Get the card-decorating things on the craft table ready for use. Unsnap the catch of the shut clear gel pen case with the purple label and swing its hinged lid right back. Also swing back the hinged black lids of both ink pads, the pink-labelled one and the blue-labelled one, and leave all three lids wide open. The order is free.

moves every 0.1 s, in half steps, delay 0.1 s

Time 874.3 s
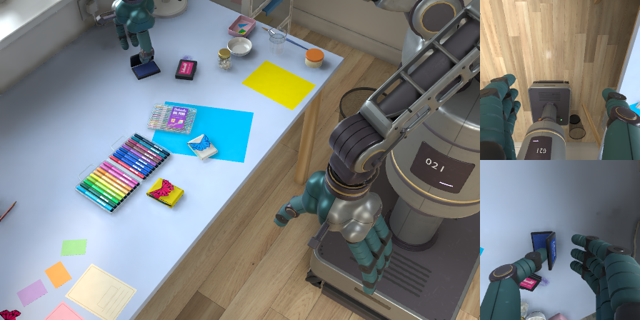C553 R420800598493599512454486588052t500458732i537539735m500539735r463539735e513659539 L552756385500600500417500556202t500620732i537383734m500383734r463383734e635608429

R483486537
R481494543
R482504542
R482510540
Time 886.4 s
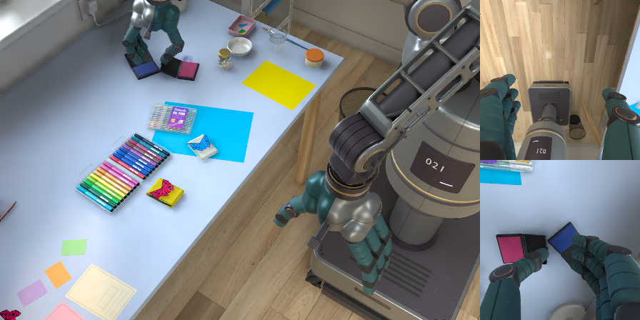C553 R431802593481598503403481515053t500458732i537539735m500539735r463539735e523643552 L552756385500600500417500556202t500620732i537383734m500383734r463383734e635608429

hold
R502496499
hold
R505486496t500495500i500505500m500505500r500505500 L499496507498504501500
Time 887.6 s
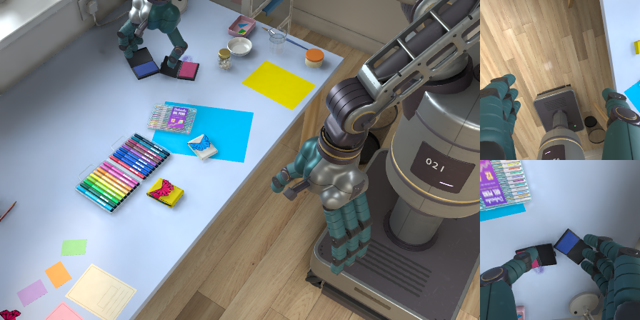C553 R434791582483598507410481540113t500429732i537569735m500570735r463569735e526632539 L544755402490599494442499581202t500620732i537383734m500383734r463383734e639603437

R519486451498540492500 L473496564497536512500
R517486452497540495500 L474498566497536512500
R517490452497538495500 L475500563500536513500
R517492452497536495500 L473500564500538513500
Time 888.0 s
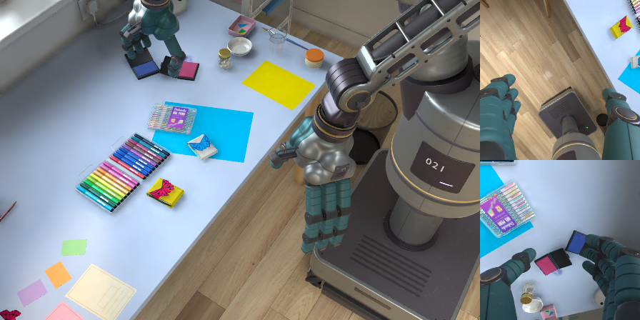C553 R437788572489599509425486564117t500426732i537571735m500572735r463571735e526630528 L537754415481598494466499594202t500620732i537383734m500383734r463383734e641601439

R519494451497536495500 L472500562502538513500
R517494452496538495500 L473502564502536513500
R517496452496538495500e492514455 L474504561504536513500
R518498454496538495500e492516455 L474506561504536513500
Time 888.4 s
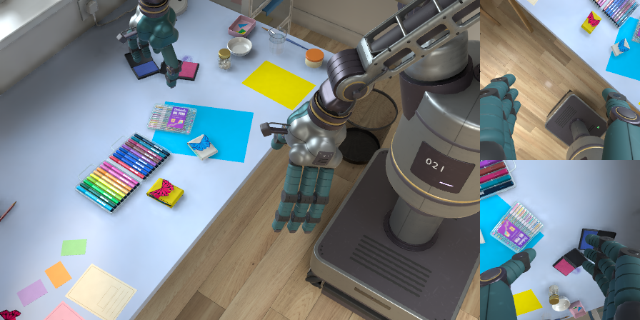C553 R440788563493599509442489580117t500426732i537571735m500572735r463571735e526630520 L531755427473596499490498599202t500620732i537383734m500383734r463383734e642601437

R519502451496538495500 L473508560506536513500
R519504453495538498500 L472508562506536513500
R518504454495536498500 L471510560509538514500
R518504456495536498500 L471510560511538513500
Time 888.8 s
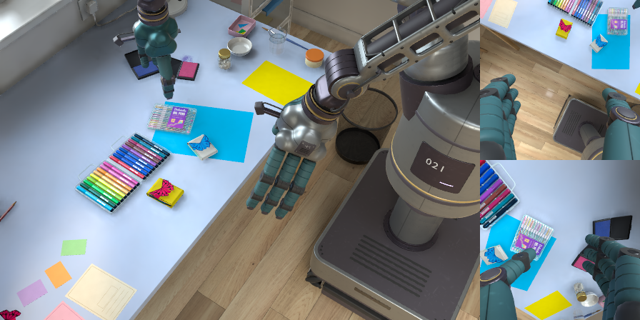C553 R444789552498600506470493595117t500426732i537571735m500572735r463571735e526631511 L524757442465593510520497598202t500620732i537383735m500383734r463383734e640604430

R518508454495536498500 L472512558511536513500
R518512454496538500500 L472514558511536513500
R517516456496538500500 L472516558512536512500
R516518459494534501500 L472516556511536510500
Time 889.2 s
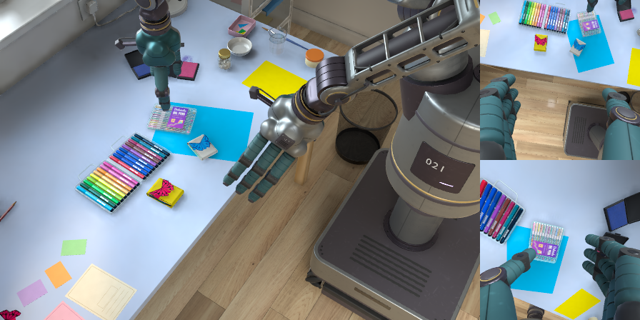C553 R447791543500600503497497600117t500426732i537571735m500572735r463571735e526632505 L517760454463590523545496589202t500620732i537383735m500383734r463383734e636612419

R514522464496526500500 L470516557513536509500e464592420
R514526473496518500500 L469520560513538509500
R511530477498508501500 L472522556513538509500
R508526485 L470522557515536508500
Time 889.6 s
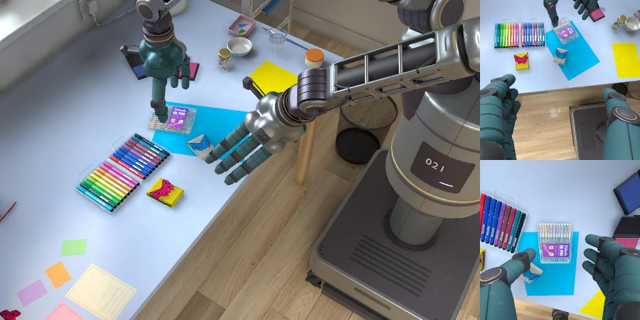C553 R449796536500600501517499599117t500426732i537571735m500572735r463571735e526634501 L512764466466587536565494575202t500620732i537383735m500383735r463383734e629627406

R505518491 L470524557515536508500
R504508498 L472528556517536507500
L472528556517534507500
L471530554516534506500
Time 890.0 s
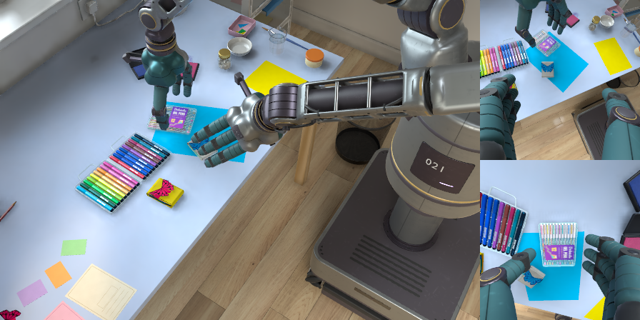C553 R450801533500600500519500598117t500426732i537571735m500572735r463571735e524636500 L505769478474582552584493554202t500620732i537383735m500383734r463383734e619648398

R503496501 L469530555513534505500
L470534557513536505500
L470536557513534505500
L469544560512528503500
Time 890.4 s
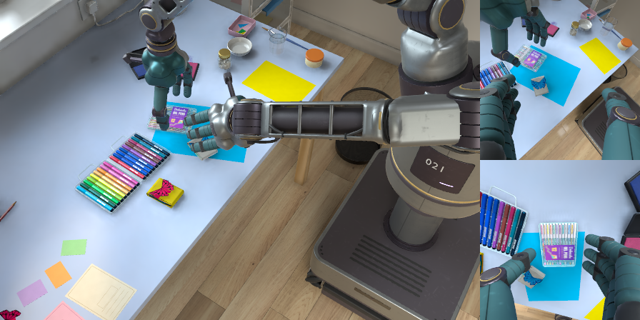C553 R450802533499600500519500598117t500426732i537571735m500572735r463571735e524636500 L498776491490575566596491525202t500619732i537383735m500383735r463383734e607672402

L468552571507518501500
L469558575503508501500
L472556571
L478548555
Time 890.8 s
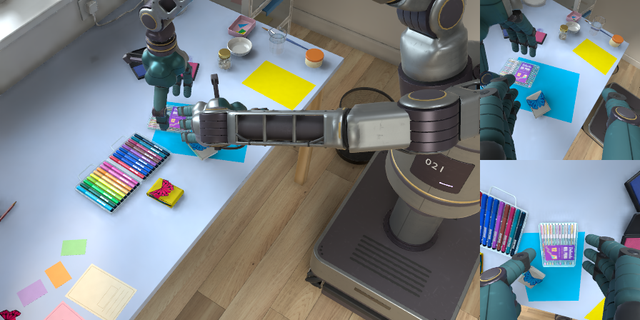C553 R450802533499600500519500598117t500426732i537571735m500572735r463571735e524636500 L492786504503570571599489507202t500619732i537383735m500383735r463383734e595692419

L484536541
L490526525
L494514516
L500508509499496503500
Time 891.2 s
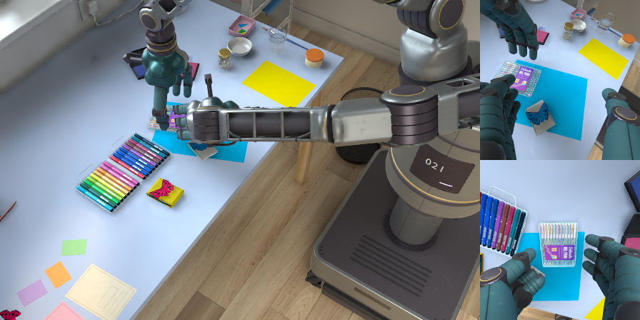C553 R450802533500600500519500598117t500426732i537571735m500572735r463571735e524636500 L488794513502570571599489507202t500619732i537383735m500383735r463383734e591700429

hold
L502496499
hold
hold
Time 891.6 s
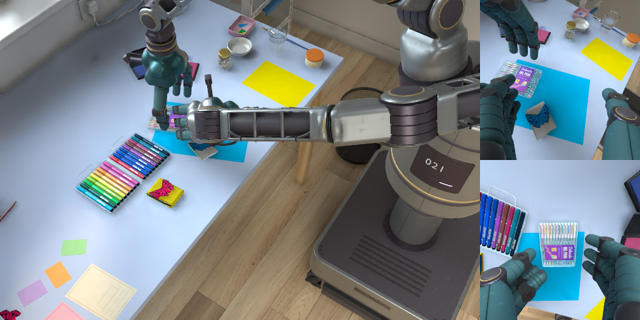C553 R450802533500600500519500598117t500426732i537571735m500572735r463571735e524636500 L487796515500571571599490509202t500619732i537383735m500383735r463383734e591700429

hold
hold
L505492502
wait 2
L504496500
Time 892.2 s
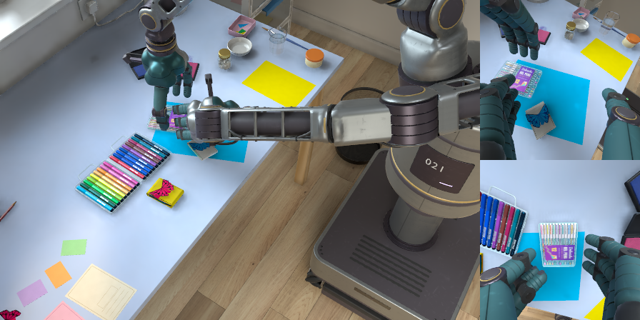C553 R450802533500600500519500598117t500426732i537571735m500572735r463571735e524636500 L487796515500571571599490509202t500619732i537383735m500383735r463383734e591699428

hold
hold
R502504499 L503502505
R501518497 L502510513
R501530497 L501518520
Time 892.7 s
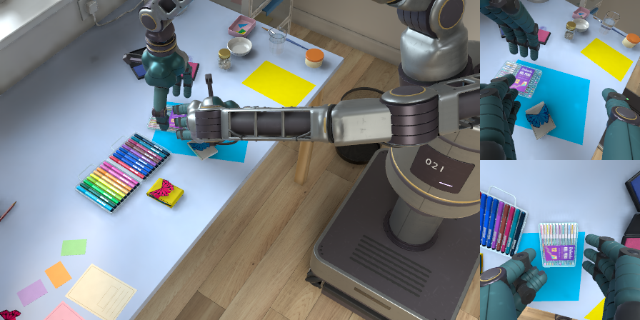C553 R450803533500600500519500598117t500426732i537571735m500572735r463571735e524636500 L487796515500571571599491509202t500619732i537383735m500383735r463383734e591699428

R500532500500498500500 L498520519
R501524497 L501518515
R502516495 L502516513
R503506496 L503512507
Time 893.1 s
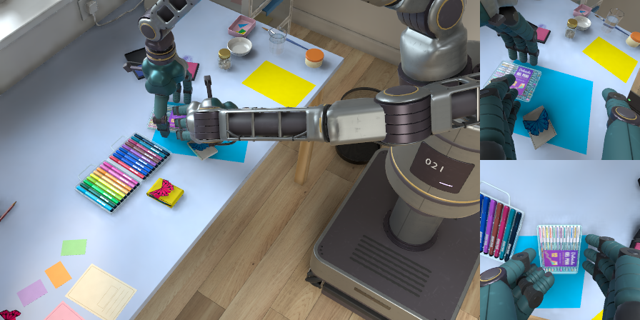C553 R450809532501600500518500598117t500426732i537571735m500572735r463571735e521641500 L487801518501571571599490509202t500619732i537383735m500383735r463383734e590703432

R504502498 L504508503
L503504501
L503502501500498500500
L504502500
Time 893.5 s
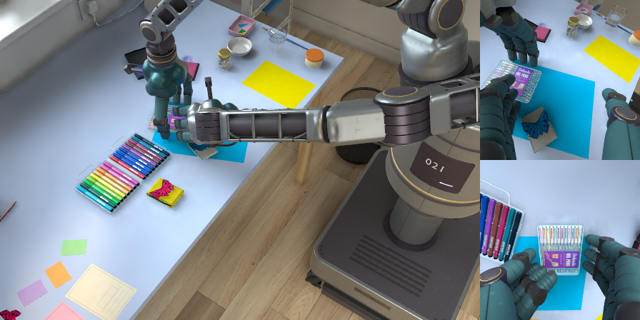C553 R450811531500600500518500598118t500426732i537571735m500572735r463571735e521642500 L486803519500571571599491509202t500619732i537383735m500383735r463384735e590704433

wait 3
R503498501i500501500
Rm500500499
hold
L505498502
R501496502496500500500 L508496503
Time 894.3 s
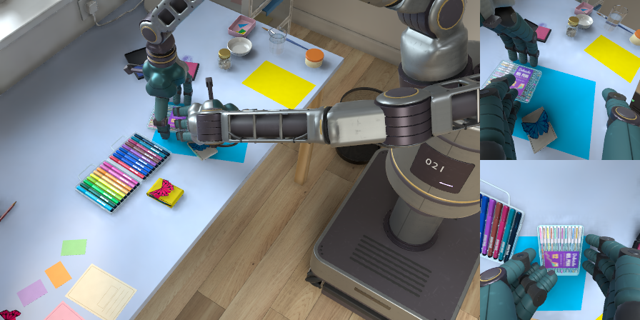C553 R450811531500600501518499598117t500426732i537572735m500572734r463572735e521642499 L487803519499570571599492510202t500619732i537383735m500383735r463383735e590704432

R501494502494500501500m500500501 L510494506
L511494517
L510496524
L509496527
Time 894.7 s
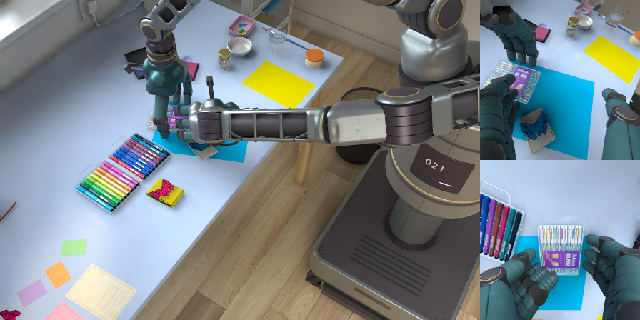C553 R450810532500600499518501598118t500426732i537572734m500572734r463572735e521642501 L487803520499571571599491510202t500619732i537383735m500383735r463382734e590703432

L508496521e498518514
L507492514e496518515
Rm500499500r500497500 L506488508r500502501
R504498494498502501500 L505482506r500503501
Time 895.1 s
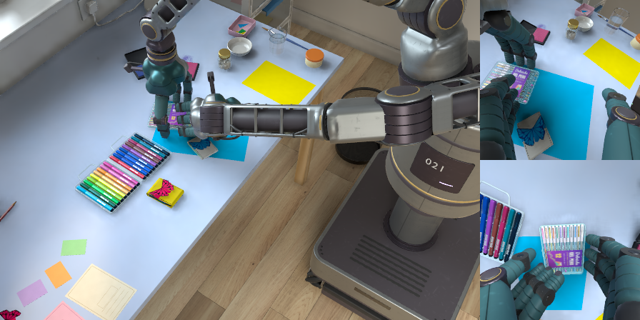C553 R450810532500600499517501598118t500426732i537572735m500573735r463574735e521642501 L488803524499571570599491511202t500619732i537383735m500383735r463381734e590702432

Rm500498500r500496500 L505480506
Rr500495500 L505480506r500504502
L505482506
R503496496m500497499r500494499 L505482506r500504502
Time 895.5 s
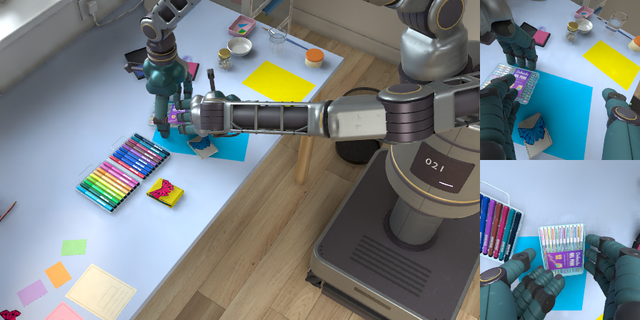C553 R450810532500600499518501598119t500426732i537572735m500573735r463575735e521641501 L488800524498571570599490512202t500620732i537383735m500383735r463382734e590700431

L504484505
Rr500493500
Ri500499500m500498500 Lr500504501
Rr500493500
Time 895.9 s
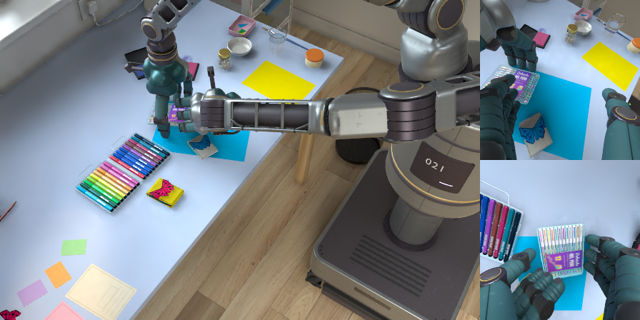C553 R450810532500600499517501598117t500426732i537572734m500572734r463573734e521641501 L488798524498571570599490512202t500620732i537383735m500383735r463383735e590699431

Rr500493500
hold
Rm500498501r500493500
hold
Ri500500501m500499501r500492500
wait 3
Ri500500499
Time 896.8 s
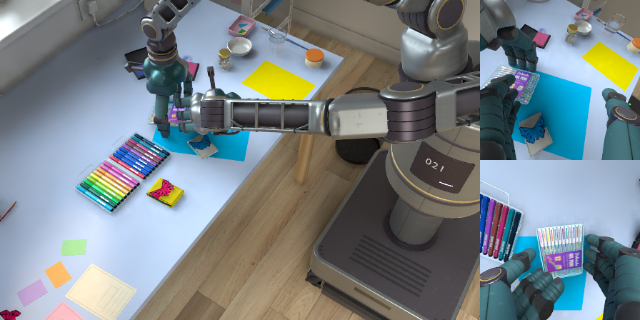C553 R450810532499600499517501598117t500426732i537571735m500571735r463572734e521641501 L488798524498571570599490512202t500620732i537383735m500383735r463383734e590699431

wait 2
Rr500492500
Rt500502500i500497500m500498499r500495500
Rt500508500i500492500m500493499r500499500 L503494507
R501498493t500504500i500497501m500497500 L504494509
Rt500503500i500498500r500496500 Lr500503502
R502496495t500507499i500495500m500494500r500492500 L506496508
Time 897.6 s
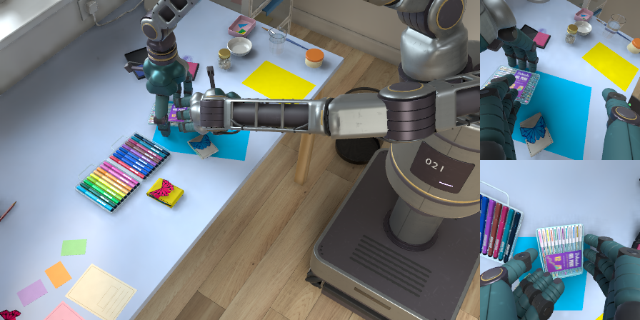C553 R450810533500600499518501598112t500431732i537568734m500570734r463573734e521641502 L488798525498571570599490512202t500620732i537383735m500383735r463383734e590699431

Rt500512499i500492500m500491500r500489500
R503498496t500513499i500492500m500490500r500488500
R503496496t500511499i500491499m500489499r500487499 L504496509r500503501
R503498496t500511499i500490499m500489499r500487499
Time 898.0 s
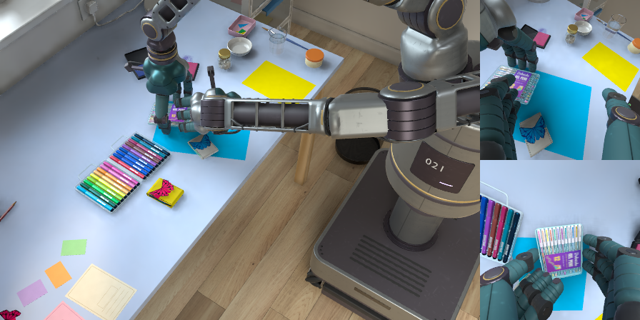C553 R450810533500600499518501598102t500437731i537566734m500568735r463571735e521641502 L488798525498571570599490512202t500620732i537383735m500383735r463383735e590698431

Rm500489499r500487499
Ri500491500m500489500r500487500
hold
Rt500512499
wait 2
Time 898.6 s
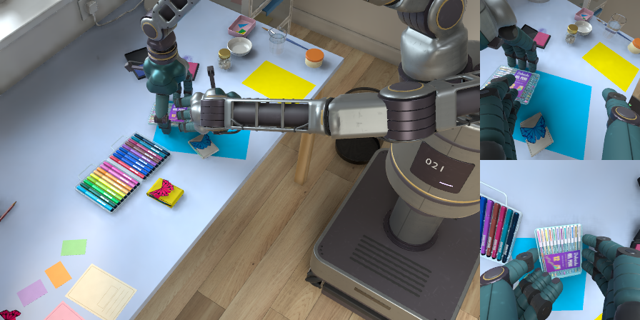C553 R450810533500600499518501598101t500437732i537564734m500566735r463569735e521641502 L488798525498571570599491512202t500620732i537383735m500383735r463383735e590699431

hold
hold
Lr500503500
hold
Lr500504501
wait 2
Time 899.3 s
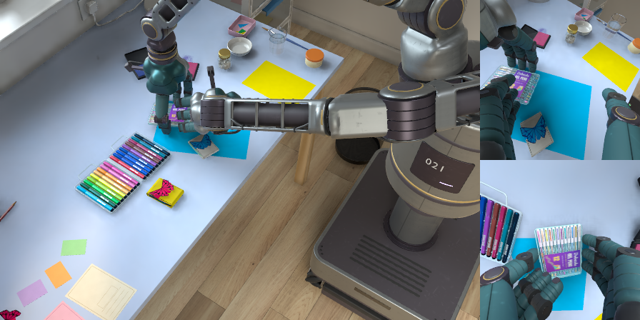C553 R450810533500600499518501598101t500437732i537563734m500566735r463569735e521641502 L488798525498571570599490512202t500620732i537383735m500383735r463383734e590699431

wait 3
R502496495 L505498506
R503496496 L506502508
R504496498494500501500 L506504508r500504502
R504494498492500502500 L507504510
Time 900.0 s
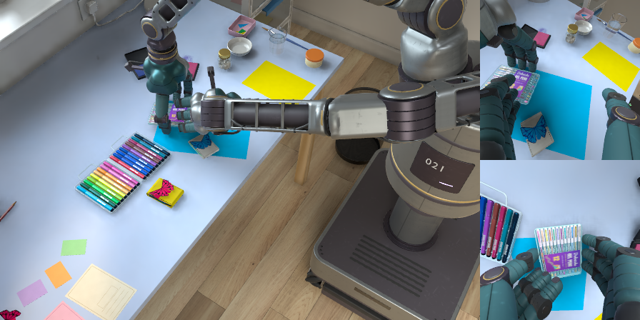C553 R450810534500600499518501598101t500436732i537563734m500566735r463568735e521641502 L488799525498571570599491512202t500620732i537383735m500383735r463383734e590699431

R502494499492502502500 L506504513
R502494499492502502500 Lr500505502
R503492496490500503500 L507504510
R503492496490500503500 Lr500505503
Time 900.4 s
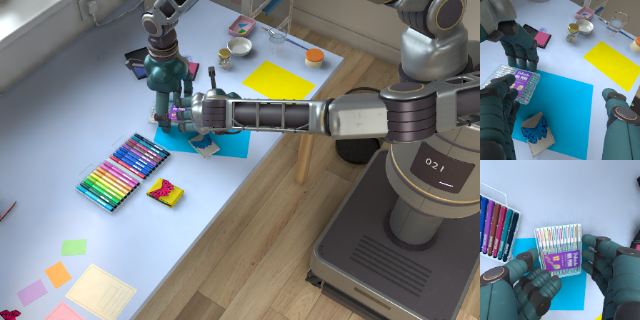C553 R450810534499600496518504598101t500436732i537563734m500565735r463568735e521641505 L488800525497571570599492513202t500620732i537383735m500383735r463382734e590699431

R503492496489500501500
R502492495489502501500 L506500508r500506503
R502492495490502503500 L507498510
R502492495490502503500 Lr500506502
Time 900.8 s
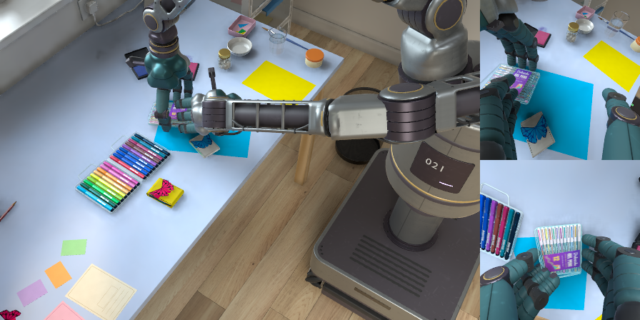C553 R450809535499600492517508598101t500437732i537563735m500566735r463568735e521640508 L488801525497571570599491513202t500620732i537383735m500383734r463382735e590699431

L508492512
L509494514
Lr500507502
L508496512
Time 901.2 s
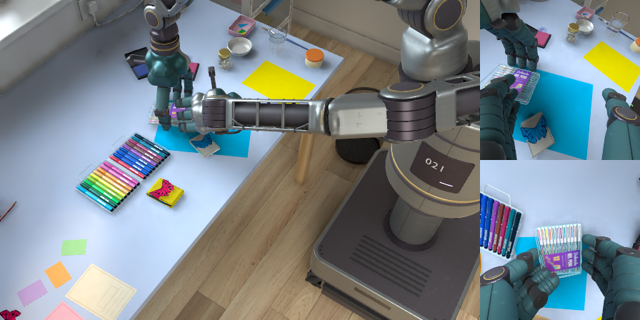C553 R450809535498600490517510598100t500437732i537563735m500566735r463568735e521639511 L488800526497571570599491513202t500620732i537383735m500383734r463382735e590699431

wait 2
Lr500508502
hold
Lr500508503
hold
Lr500509503
Lm500501500r500509503
hold
Lr500509504
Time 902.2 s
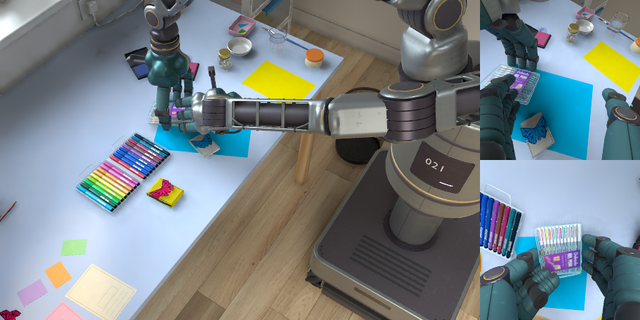C553 R450809535498599490517510598100t500437732i537563735m500566735r463568735e521639511 L488800526497571570599491513202t500620732i537383735m500383734r463383734e590699431

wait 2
Lm500500501
L507496510
Rt500505499i500496499m500494499r500491499 L507494510
Rt500496500i500502500m500499500r500497500 L508490512
R502496490t500492500i500506500m500503500r500500499 L508488512r500509503
R501496488500502500500t500491500r500499500 L509486514m500500499r500509503
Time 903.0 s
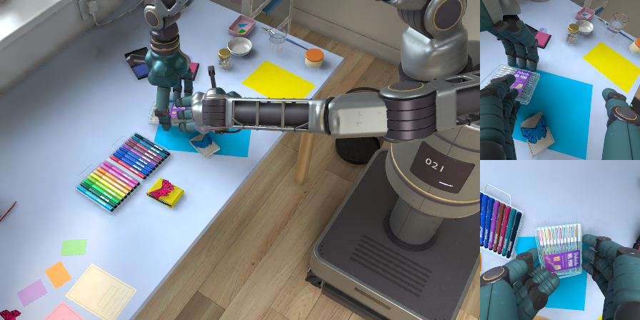C553 R450809535498599490517510598102t500436732i537564734m500566735r463569735e521639511 L488799526497571570599491513202t500620732i537383735m500383735r463383735e590698431

R500498487502502499500t500492500 L506488513
R500500487503502501500t500497500r500494500 L505488511r500505502
R501500493504502500500r500494500 Lr500498500
L503492501r500495498
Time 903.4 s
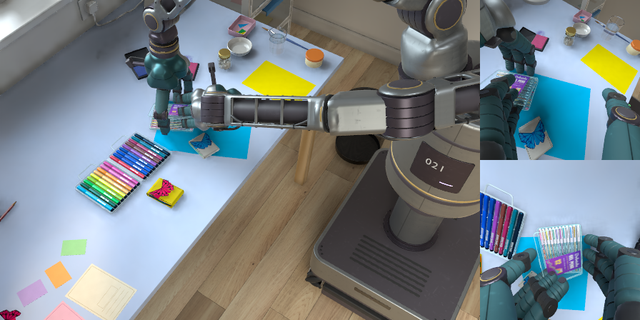C553 R450809533498600492518508598113t500428732i537568735m500569735r463572734e521639509 L489797528499571571599491511202t500620732i537383735m500383734r463391737e590698432

R502498495502500499500r500495500 Lr500494498
Rr500495500 Lr500495498
R502496499r500495500 L504496500r500496498
Lm500500501r500497499
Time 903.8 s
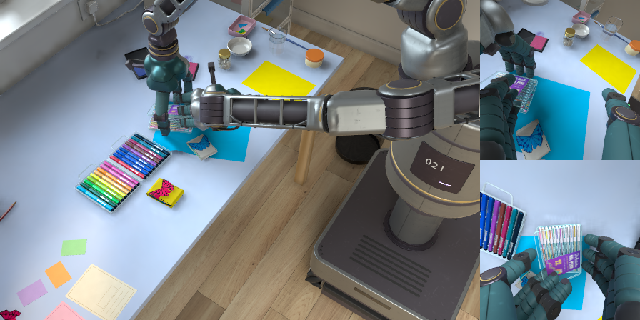C553 R450809532499600494518506598112t500428732i537569734m500568735r463569734e521640506 L489797528500570571599490510202t500619732i537383735m500383734r463384735e590699433

Lr500498499
hold
hold
hold
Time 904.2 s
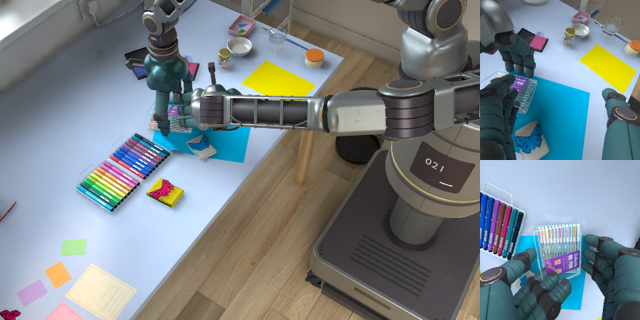C553 R450809532499600494518507598112t500428732i537569734m500568735r463568735e521640507 L489797528500570571599490510202t500619732i537383735m500383735r463382734e590699432

R503494505503500501500t500505500i500496500m500496500r500499500
R504490509506500499500t500510500i500490500m500490500 Lm500501500
R506486513512500497500t500512500i500488500m500488500r500501500 Lr500501500
R504484513514500498500t500512500i500488500m500488500r500501500
R503486510513500498500t500512500i500488500m500488500 L503494496
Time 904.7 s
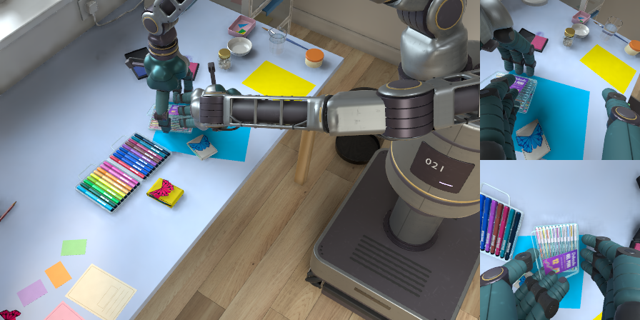C553 R450809534499600496518504598100t500434732i537563734m500562735r463567735e521640504 L489797528500570571599490510202t500619732i537383735m500383735r463382734e590699433

R503490507508500498500t500499500i500488500m500488500 L502494490m500499499
R504492505506500499500i500488500m500488500 L499490479r500500501
R503492501506500499500i500488500m500488500 L497484470
R502490499i500488500m500489500 L498474459m500496499
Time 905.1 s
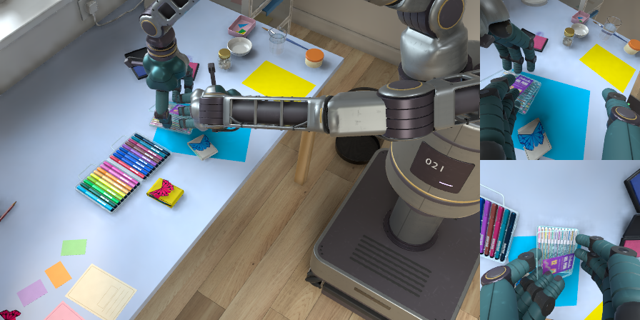C553 R451807536501600503518497598079t500441732i537548735m500548735r463568735e522640499 L489797527500570571599491509202t500619732i537383735m500386735r463383734e590699432

R502488499504500500500t500504500i500502500m500502500r500499500 L502470450m500497499r500501500
R503482501506500499500t500508499i500504499m500504499r500497500 L510464442
R504474503510500497500t500511499i500502499m500502499r500494500 L513456436m500501500
R505466511510500497500t500509499m500498499 L510446433
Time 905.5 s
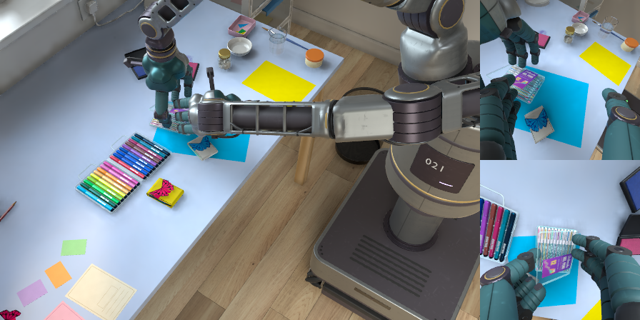C553 R451805536501600507518493598073t500441732i537542734m500542735r463567735e523640495 L488792516499570571599491510202t500619732i537383735m500382734r463384735e592695426

R505466515508500498500t500507500i500497500m500497500r500495500 L503440432
R506472526500500500500t500506500i500496500m500496500r500496500 L500436427
R508478530494500501500t500500501i500500501m500500501r500498500 L500434418
R508482536490500503500t500504501i500497501m500496501r500494500 L506434411e512494474
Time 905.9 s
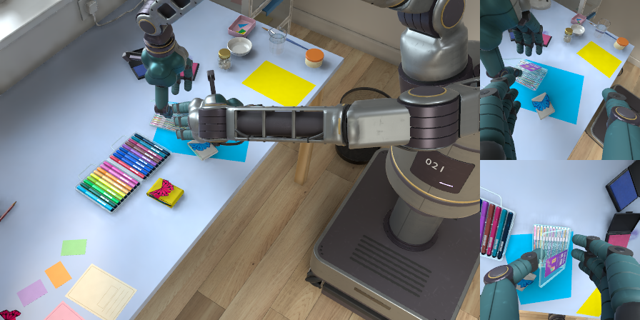C553 R451800538502599512518488598062t500449731i537540734m500540734r463561735e525638493 L489782504499570571599491511202t500619732i537383735m500383734r463384735e596688417

R510482535492500502500t500509501i500496501r500489500 L514436409e515492471
R510484535494500501500t500512500m500496500r500488500 L518442405
R509488533494500501500t500505500r500488500 L521442405
R508496536487500502500t500505500r500488500 L521444405
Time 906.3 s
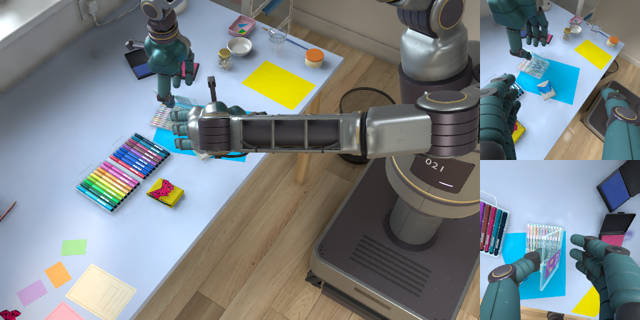C553 R453797546501600507518493598050t500457732i537536735m500536735r463551735e525634502 L491769482498571571599491511202t500619732i537383735m500383734r463384735e601683408

R509500538479500503500r500488500 L522446407
R508504536478500504500i500499500m500499500r500501500 L521452419
R507506532478500506500t500505499i500498499m500497499r500502499 L518458431
R509510527485500505500t500501500i500500499m500499500r500496500 L513466449
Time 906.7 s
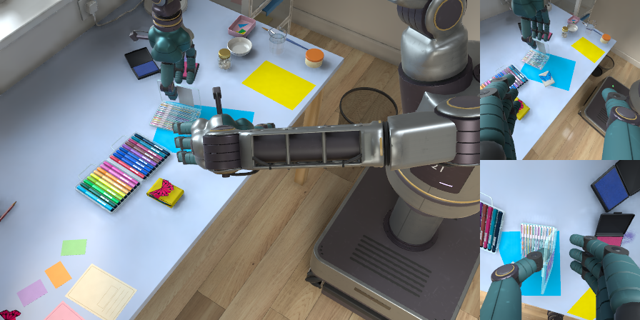C553 R454797552500600498518502598046t500461732i537535735m500535735r463539735e524633515 L494760466498571571599491511202t500619732i537383735m500383734r463384735e607678400

R507516528490502503500 L509474463
R507518523493502503500i500501500m500501500 L507482477
R505518524495500503500r500497500 L505488487
R508514525495500503500 L505492496
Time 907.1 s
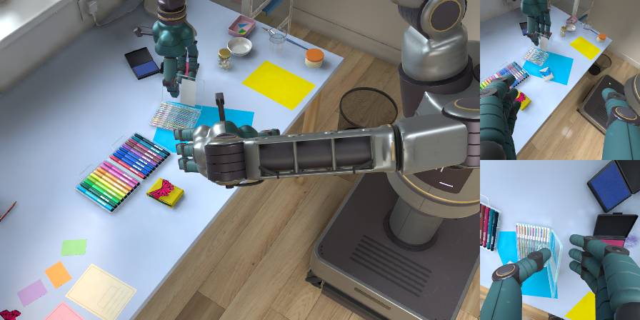C553 R455801557498599488518512598043t500463732i537535734m500534735r463536735e523635525 L496754455499570571599491511202t500619732i537383735m500383734r463384735e608677398

R508510525
R508508525
R507504523498500501500
R507502523500500500500
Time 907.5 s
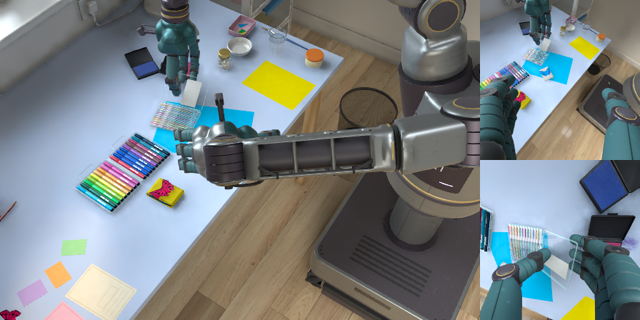C553 R456805563497599485518515597043t500463732i537535734m500534734r463535735e522638530 L496753454500570571599490510202t500619732i537383735m500383734r463384735e608677399

R506500522503500501500
R507498519504500500500
R507494519506500499500
R506490517509500500500
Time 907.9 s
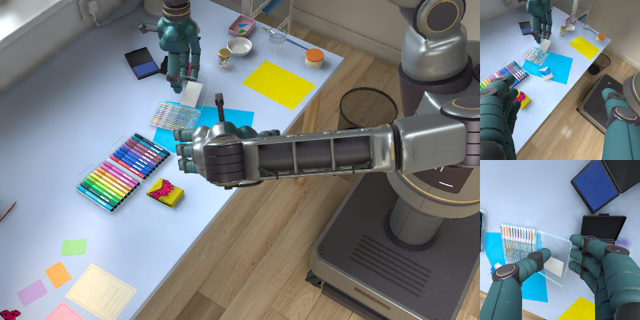C553 R456806566498599486517515597043t500463732i537535734m500535734r463535735e521639532 L496753454500570571599490510202t500619732i537383735m500383734r463384735e608677399

R504486513509500500500
R503486507506500499500
hold
hold
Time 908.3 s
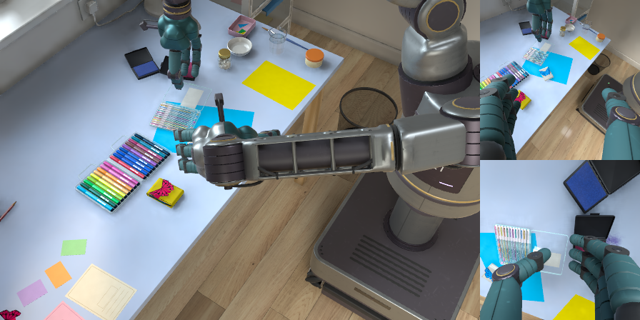C553 R457804570498600491518510598043t500463732i537535734m500535734r463535735e522638530 L496753454500570571599490510202t500619732i537383735m500383734r463384735e608677399

R503498501
hold
hold
hold
R505498502
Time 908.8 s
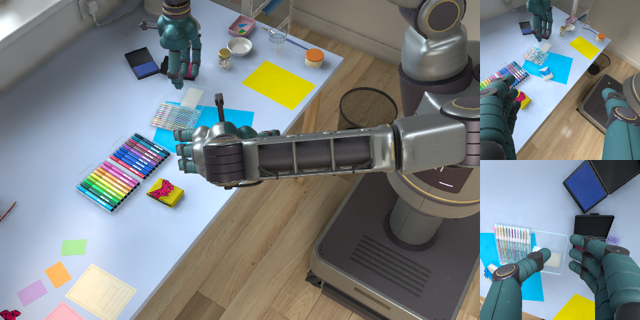C553 R457804570498600491518509598043t500463732i537535734m500535734r463535735e521638529 L496753454500570571599490510202t500619732i537383735m500383734r463384735e608677399

hold
R503496501
hold
hold
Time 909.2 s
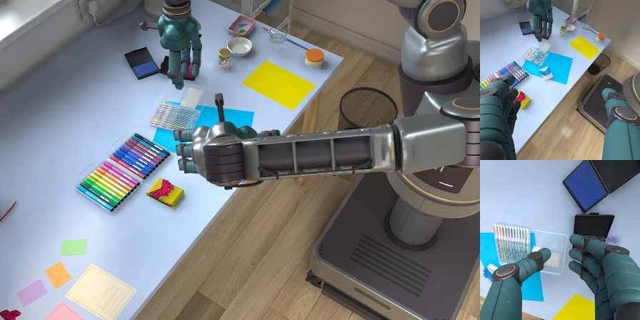C553 R457804570498600491518509598043t500463732i537535734m500535734r463535735e521638529 L496753454500570571599490510202t500619732i537383735m500383734r463384735e608677399

R506468499t500494500i500506500m500506500r500505500
R510438497t500488500i500511500m500511500r500511500
R520404495503500501500t500484500i500516500m500516500r500516500
R532392489506500499500t500482500i500517500m500518500r500518500
